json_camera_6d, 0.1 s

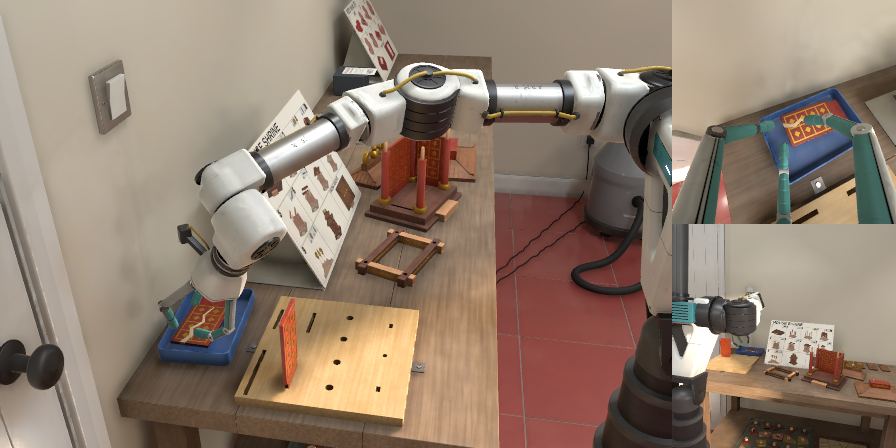R -244 162 1101, -45 54 71, 83 -5 56, 44, tips 0 -23 200, 35 21 199, -19 11 200. Base. Camera 724, -2 -87 -49
{"arm": {"position": [-0.244, 0.162, 1.101], "rotation": [-0.338, -0.840, 0.424, 0.829, -0.053, 0.556], "gripper": 0.044, "thumb": [0.000, -0.023, 0.200], "index": [0.035, 0.021, 0.199], "middle": [-0.019, 0.011, 0.200]}, "base": [0.000, 0.000, 0.000]}

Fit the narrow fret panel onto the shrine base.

{"arm": {"position": [-0.233, 0.128, 1.073], "rotation": [-0.294, -0.815, 0.500, 0.876, -0.020, 0.482], "gripper": 0.045, "thumb": [0.000, -0.022, 0.199], "index": [0.035, 0.021, 0.199], "middle": [-0.019, 0.010, 0.200]}, "base": [0.000, 0.000, 0.000]}
